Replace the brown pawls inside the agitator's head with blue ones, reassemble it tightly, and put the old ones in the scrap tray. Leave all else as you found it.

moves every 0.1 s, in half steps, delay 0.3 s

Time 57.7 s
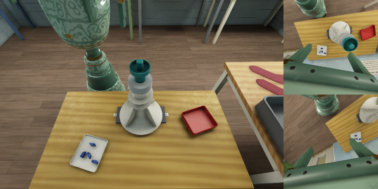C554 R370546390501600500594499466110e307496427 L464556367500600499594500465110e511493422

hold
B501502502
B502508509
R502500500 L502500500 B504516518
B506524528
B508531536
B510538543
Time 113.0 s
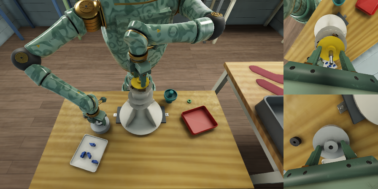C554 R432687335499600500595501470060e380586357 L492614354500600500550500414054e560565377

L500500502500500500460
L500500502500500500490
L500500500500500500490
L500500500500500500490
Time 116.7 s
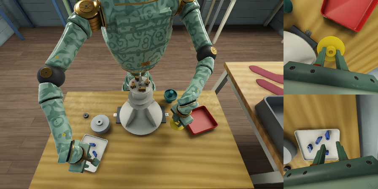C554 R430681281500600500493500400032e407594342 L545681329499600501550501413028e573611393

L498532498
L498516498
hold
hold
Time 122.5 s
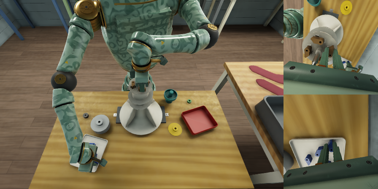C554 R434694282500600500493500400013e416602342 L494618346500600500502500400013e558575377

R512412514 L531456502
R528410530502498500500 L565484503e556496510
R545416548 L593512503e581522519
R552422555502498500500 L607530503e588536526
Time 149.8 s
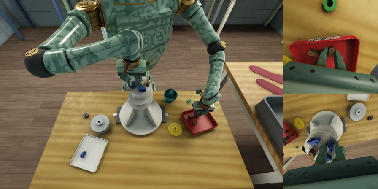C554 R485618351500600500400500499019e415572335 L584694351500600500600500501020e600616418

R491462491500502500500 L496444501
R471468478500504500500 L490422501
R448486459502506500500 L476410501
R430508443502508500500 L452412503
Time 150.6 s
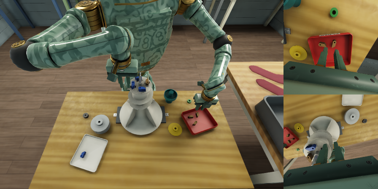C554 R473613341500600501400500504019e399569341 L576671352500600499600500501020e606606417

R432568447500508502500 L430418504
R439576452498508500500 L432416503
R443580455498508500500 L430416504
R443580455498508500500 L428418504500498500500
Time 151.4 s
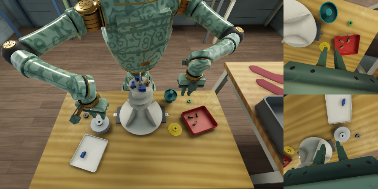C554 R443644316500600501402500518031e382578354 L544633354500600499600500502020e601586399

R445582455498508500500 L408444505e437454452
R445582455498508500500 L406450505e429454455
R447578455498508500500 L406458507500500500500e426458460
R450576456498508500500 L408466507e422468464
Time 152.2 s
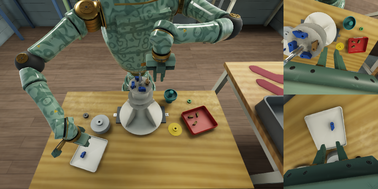C554 R419678297500600501404500529031e387590352 L506612356501600500600499502020e573566380

hold
hold
hold
R499514494500500500494 L494512501
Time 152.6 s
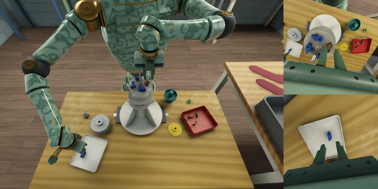C554 R417682294500600500405500530031e389592352 L502611356500600500600500501020e570564379

R496530488 L490524501
R496542484 L492528501
R496544484 L498524502
R499536492 L500514502
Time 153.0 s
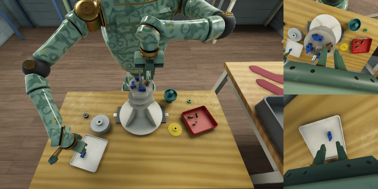C554 R417684294500600500405500530025e391594351 L501613357500600500600500501020e569566379

R500526498
R500514500
hold
hold
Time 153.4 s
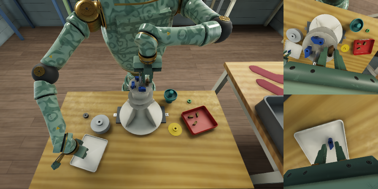C554 R416692291500600500405500530025e397600349 L500617356500600500600500501020e569569379

L500500502500500500480
hold
hold
hold
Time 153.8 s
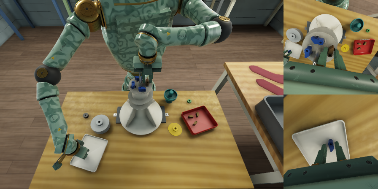C554 R416694291500600500405500530025e397600349 L500617357500600500600500501018e569569379

R500500500500500500475
hold
hold
hold
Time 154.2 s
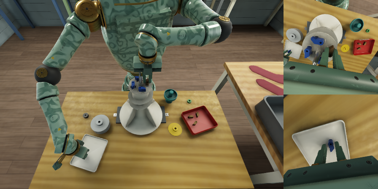C554 R416694291500600500405500530014e397600349 L500617357500600500600500501013e569569379

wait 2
R500480502 L500480500
R501456504 L502462500
R509432509500496500500 L510452501e506470503
R525418519500494500500 L524456499
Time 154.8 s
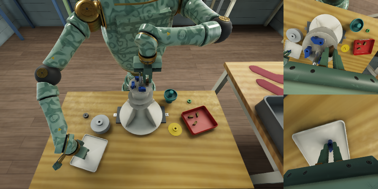C554 R416692291500600500405500530014e396599349 L500616356500600500600500501013e569567379

R541416531502494500500e465448509 L555484490
R554420539502494500500 L583518485
R561422544502494500500 L597540485
R563422546502494500500 L595548485e571554533
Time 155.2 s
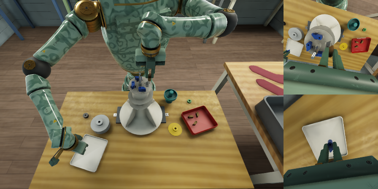C554 R422674296500600499404500526014e388589351 L509609355500600500600500501013e573563381

R561422544502494500500 L587558486
R559422544502494500500 L581566487
R561422544502494500500 L577572487
R561422544502494500500 L575574488500502500500
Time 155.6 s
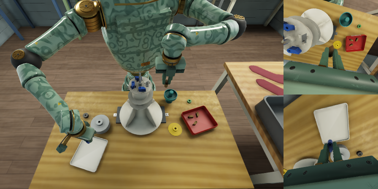C554 R435657305500600499402500522014e384582352 L529621351500600500600500501013e588574387

R561420544502494500500 L575574488e532566542
R561420544502494500500 L575574488e526564543
R563422544502494500500 L573574488e522558541
R563420544500494500500 L573576488
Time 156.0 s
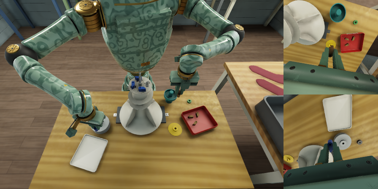C554 R446642314500600500402500518014e385577351 L543635349499600500600501501013e597587396

R561420544500492500500 L573576488
R561420544502492500500 L573574488
R561422544502494500500 L573574488
R561422544502494500500 L573574486
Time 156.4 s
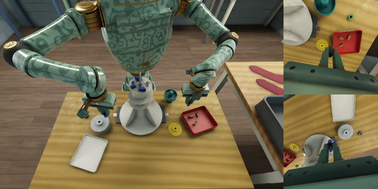C554 R461623324499600499401500512014e390572346 L562654345500600500600500501013e601599405

R560422542502494500500 L575574486
R561420544502494500500 L573574486
R561424544500494498500 L565578487
R563428546500494498500 L553582489
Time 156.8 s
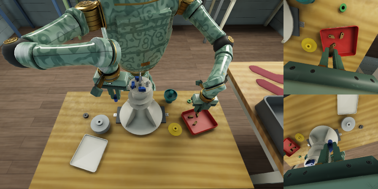C554 R472608333499600500400499508014e401565340 L576668343500600500600500501013e601606410

R570442553502494500500 L529578492498500500500
R577462558500494500500 L509566495
R581488560500494500500 L500550498
R577516558500494500500 L496532499
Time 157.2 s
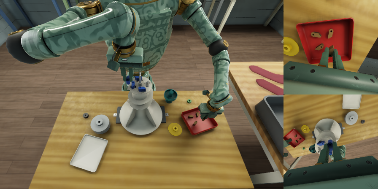C554 R488592345499600500400499503014e416556336 L588688341500600500600500501013e596612410

R556550543500494498500 L496516499
R534572526
R514568510
R504550501
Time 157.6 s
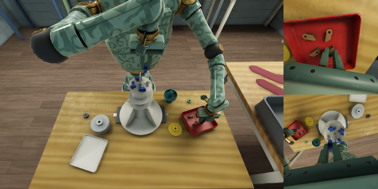C554 R501596355499600499400499499014e435557333 L588693341500600499600500501013e593615409

R500526498
hold
hold
hold
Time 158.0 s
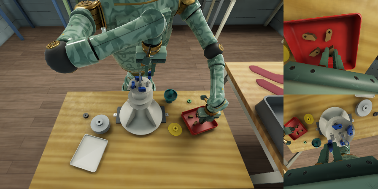C554 R503607356500600500400500499014e436565332 L588693341500600499600500501013e593615409

hold
hold
R502500498
hold
hold
R500500498
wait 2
L498504498
L498502498500500500510
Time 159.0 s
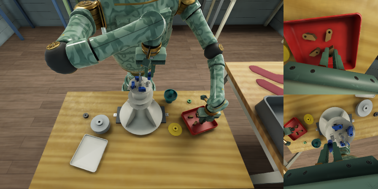C554 R503607356500600500400500499014e436565332 L588693341500600499600500501013e593615409

L498502498500500500507
R500502500 L498496498
R494514503500498500500 L498476500
R488528504 L496458501
R490532503500498500500 L481442495
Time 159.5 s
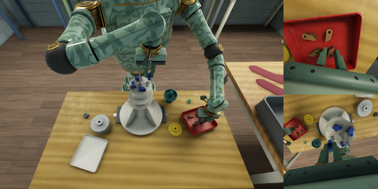C554 R503607356500600500400500499014e436565332 L588694340500600500600500501020e593615409

R494528503 L462438487
R496524503 L432464477
R498522500 L407498470502500500538
R498522500 L394514466
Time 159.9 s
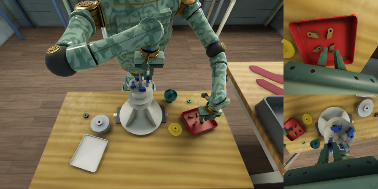C554 R502614356500600500400500498014e434569332 L584682339500600499600500501020e596612409

R500520500 L394516464500500500500
R500512500 L398514466
L405514469
L426510476498500500500
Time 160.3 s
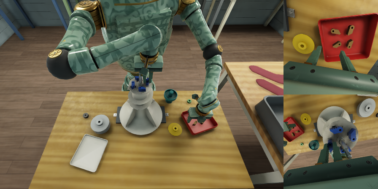C554 R501618356500600500400500498014e434572332 L562684332500600500600500501058e583613399

L449506483
L475504491
hold
hold
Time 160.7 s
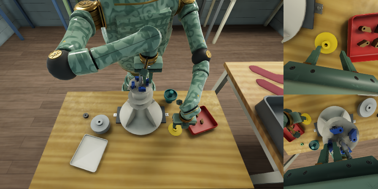C554 R501618356501600500400501498014e433572332 L547686327500600500600500501058e569613393

hold
R500506500
R500502500500500502510
R500500500500500502506
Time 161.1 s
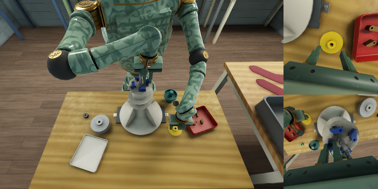C554 R501618356500600500400500498014e433572332 L545687326500600500600500501058e568613392

R500496500500500500500
R500484502 L501508506
R500468502 L501522510
R500444500 L502532512
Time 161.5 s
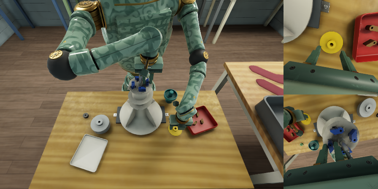C554 R501618356500600500400500498020e434571332 L545687326500600500600500501058e568613392

R498424500 L499532508
R486410498 L499528506
R469408492 L499520504
R441426484 L500512500
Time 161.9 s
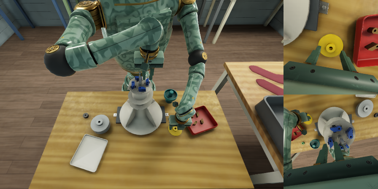C554 R501607356500600500400500498020e434564332 L545693328500600500600500501058e566616394

R418452479502500500500 L500504500500500500460
R406486477 L498500500500500500460
R406520477500500500540 L498498500500500500463
R418554479500500502540
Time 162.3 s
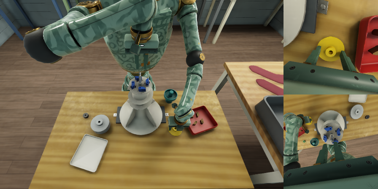C554 R490591353500600500400500497020e422554335 L545696328500600500600500501037e565616394

R433578483500500502536
R444590486
R446592487
R446592489
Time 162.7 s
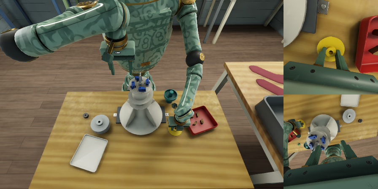C554 R471603347500600500400500497068e402561340 L545696328500600500600500501028e564616394

R448592489
R448592487
R448590487
R448590489
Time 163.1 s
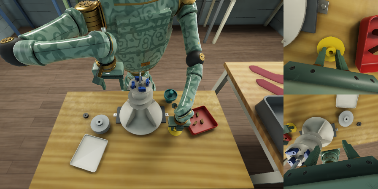C554 R459624344500600500400500497068e388571348 L545696328500600500600500501028e564616394

R446590489
R446590487
R448592487
R448592487
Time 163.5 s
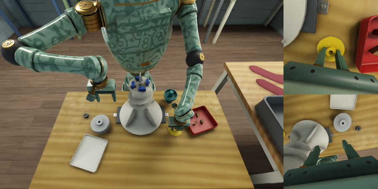C554 R449641342500600500400500498068e379577356 L545696328500600500600500501028e564616394

R448590489
R452586488
R458580490
R473564494
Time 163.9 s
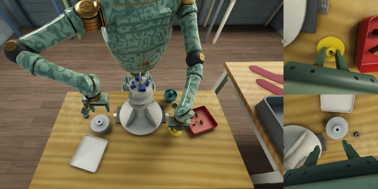C554 R438662339500600500400500498068e375581362 L545696328500600500600500501028e564616394

R488544498
R496522501
hold
hold
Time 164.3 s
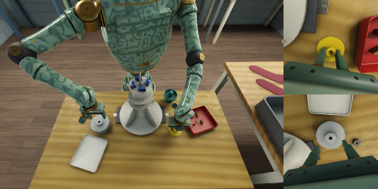C554 R432676337500600500400500498068e375585363 L545696328500600500600500501028e564616394

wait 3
R500498502
hold
R500498502
hold
hold
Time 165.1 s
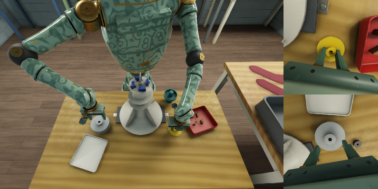C554 R432677337500600500400500498068e375585363 L545696328500600500600500501028e564616393

R501512496 L500478500
R501524492e514508486 L500454500e533488502
R501532492500498500500 L496426503e542480500
R501534492 L489408506e542474498
R500530498 L477398509
R500522500 L467396513
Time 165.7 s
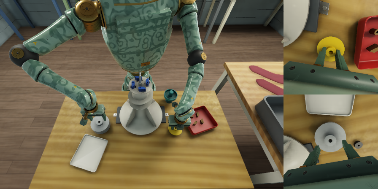C554 R432680336500600500400500498068e377587361 L545689328500600500600500501028e570614394

L463396513
R500502500500500500460 L463396511
R500500500500500500460 L463394511
R500500500500500500460 L461394513
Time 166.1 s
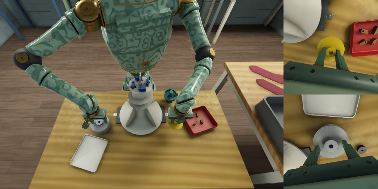C554 R432686335500600500400500497068e379589360 L539667330500600499600500501028e577607392

R500500500500500500490 L461396513500500500500
R500500500500500500490 L461396511
R500500500500500500490 L461394511
L461394511
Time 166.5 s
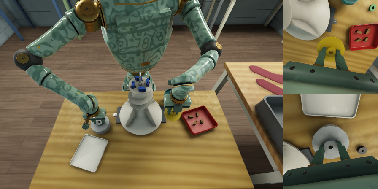C554 R432687335500600500400500497038e379589360 L531645333500600499600500501028e578596387

L463396511
L461396511502498500500e477420483
R500500502 L458398514e470424486
L452402515
